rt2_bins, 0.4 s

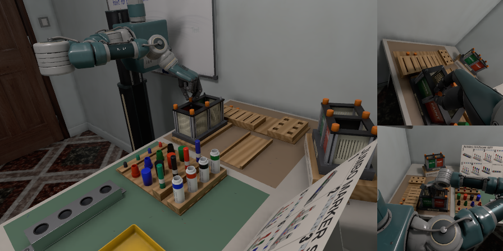R 417 -80 142, 2 0 -100, 82 58 2, 6, tips 15 37 125, 24 54 125, 7 61 126, -10 42 57, -22 42 52. Base. Camera 1055 -723 490, -64 62 -46, 72 69 -8

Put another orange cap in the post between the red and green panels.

0 129 128 129 128 128 128 229 128 120 130 129 131 129 128 135 131 128 128 128 128 128 128 128 128 128
